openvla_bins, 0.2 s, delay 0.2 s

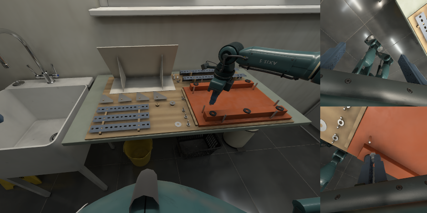R 238 -26 559, 0 73 68, 63 -53 57, 6. L -386 50 229, 0 73 69, 73 -47 50, 110. Base. Head -5 43. Camera 481, 0 -73 -68

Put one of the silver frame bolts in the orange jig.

166 129 125 128 128 126 0 128 128 128 128 128 128 255 128 128 128 128 128
